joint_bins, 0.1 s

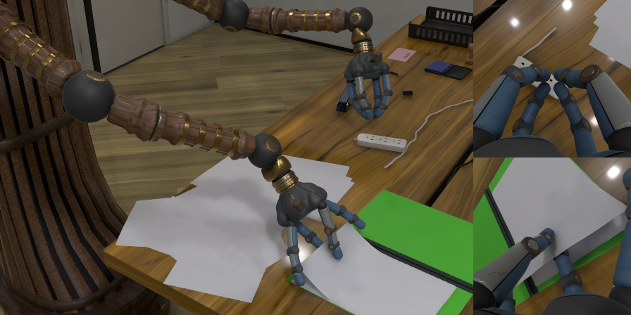R joints 9 75 -110 57 36 -49 -94, 980 -23 41, 70 -6 -71, -70 6 -71, 0, tips 0 -8 183, 126 0 172, 0 9 183, -126 0 172. L joints 63 55 -61 67 75 -76 81, 814 534 111, 42 -41 -81, -9 -91 41, 15, tips 0 17 179, 17 0 179, 0 -17 178, -17 0 179. Torso joints 325. Base. Camera 1471 -1064 998, -50 69 -52, 82 58 -2

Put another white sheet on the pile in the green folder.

129 128 128 129 128 128 128 0 128 128 128 128 128 128 128 128 128 128 128 128 128 128 128 128 128 128 128 20 128 128 128 128 128 128 128 128 128 128 128 128 128 128 128 128
